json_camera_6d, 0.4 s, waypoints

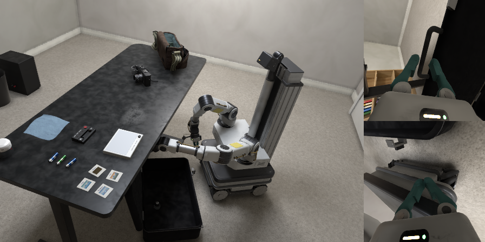R 108 208 1998, 11 98 17, -40 -12 91, 0. L -268 152 1488, -91 14 38, 37 70 61, 21. Camera 1578, 10 -79 -61
{"right": {"position": [0.108, 0.208, 1.998], "rotation": [-0.911, 0.171, -0.375, -0.396, -0.116, 0.911], "gripper": 0.000}, "left": {"position": [-0.268, 0.152, 1.488], "rotation": [0.179, -0.701, 0.690, 0.369, 0.698, 0.614], "gripper": 0.021}}

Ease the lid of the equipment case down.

{"right": {"position": [0.108, 0.209, 1.998], "rotation": [-0.911, 0.171, -0.375, -0.396, -0.116, 0.911], "gripper": 0.000}, "left": {"position": [-0.316, 0.160, 1.505], "rotation": [0.175, -0.707, 0.685, 0.368, 0.692, 0.621], "gripper": 0.021}}
